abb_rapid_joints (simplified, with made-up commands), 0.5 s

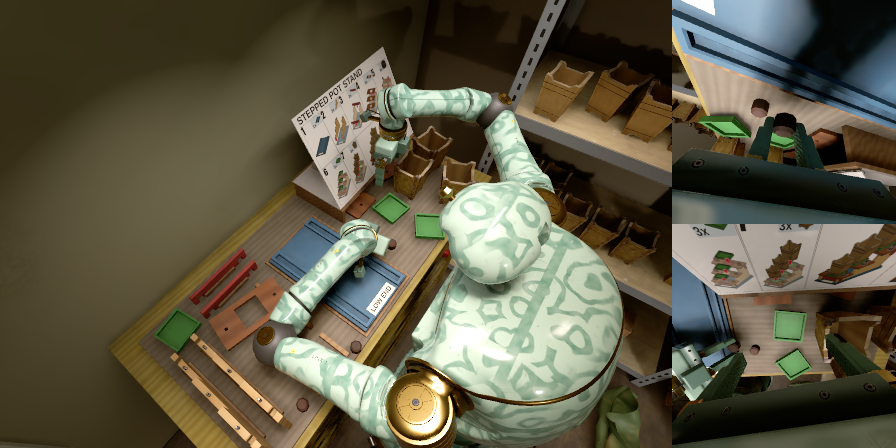R joints 112 54 -79 110 151 -134 -83, 476 -259 1012, -1 0 -100, 18 -98 0, 110. L joints 84 14 -83 112 86 -77 38, 416 -118 871, 9 -57 -82, 99 16 0, 28. Torso joints 224. Base. Camera 148 371 1739, 37 -44 -82, -79 -61 -3
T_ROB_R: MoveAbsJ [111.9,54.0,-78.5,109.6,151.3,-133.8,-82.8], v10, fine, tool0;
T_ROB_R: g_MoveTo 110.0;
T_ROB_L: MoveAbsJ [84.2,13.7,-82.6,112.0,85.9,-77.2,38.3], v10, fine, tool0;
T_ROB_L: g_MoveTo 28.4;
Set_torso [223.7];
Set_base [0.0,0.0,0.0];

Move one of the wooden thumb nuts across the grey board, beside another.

T_ROB_R: MoveAbsJ [111.9,53.9,-78.5,109.6,151.3,-133.7,-82.8], v10, fine, tool0;
T_ROB_L: MoveAbsJ [82.3,4.5,-89.8,121.1,75.5,-82.8,58.3], v300, fine, tool0;
T_ROB_L: g_MoveTo 0.0;
Set_base [-0.1,-0.1,0.0];
